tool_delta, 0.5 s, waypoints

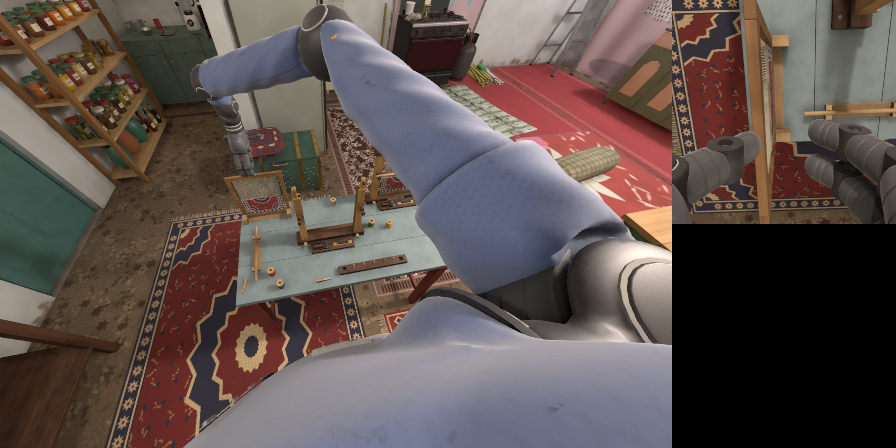R -372 637 763, -1 100 -1, 11 -1 -99, 36, tips 0 -30 177, 15 29 178, -15 29 178. Base. Head -23 53. Camera 996, 0 81 59, 100 0 0

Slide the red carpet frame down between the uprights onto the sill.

R490477511498500489501t500500500i500500501m500500500 B500500500 E500500
